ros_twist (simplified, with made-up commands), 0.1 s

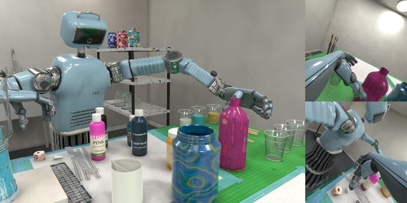R 329 -301 140, -3 15 -99, -19 97 16, 60, tips 16 51 128, 25 127 127, 6 128 127, -11 128 123, -28 131 106. L 807 236 171, 18 -90 -40, -98 -15 -8, 108, tips 16 -23 126, 25 -155 127, 6 -155 127, -12 -156 122, -27 -154 105. Camera 1138 -551 354, -69 69 -19, 71 71 0

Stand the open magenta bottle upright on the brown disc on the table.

finished: true
